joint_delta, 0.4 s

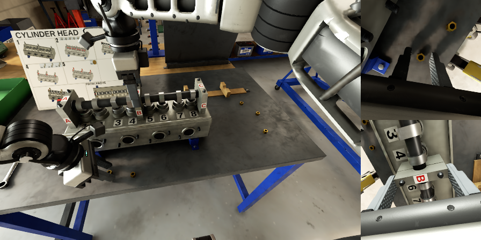R joints 106 -1 -99 64 -72 89 -26, 481 51 187, 0 0 -100, 100 0 0, 85. L joints 99 60 -124 129 -103 47 -1, 344 163 18, 11 -32 -94, -94 -33 0, 32. Torso joints 380. Base. Head -9 46. Camera 119 -13 434, 68 -11 -72, -16 -99 0

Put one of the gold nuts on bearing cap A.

R500500500501500500500515 L499499500500500500500468 B500500500
